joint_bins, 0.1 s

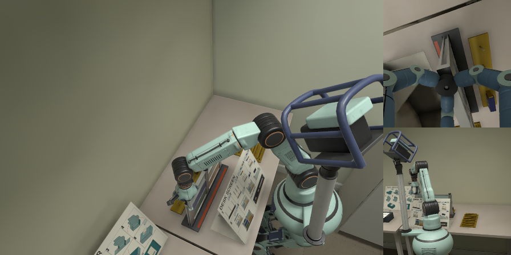R joints -29 19 86 -5 67 89, 445 243 248, 0 0 -100, 53 -85 0, 22, tips 0 -19 131, 16 9 131, -16 10 131. Torso joints 224. Base. Camera 213 721 1266, 24 -65 -72, -96 -27 -8

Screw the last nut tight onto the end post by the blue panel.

128 128 128 128 128 169 13 128 128 128 128 128 128 128 128 128 128 128 128 128
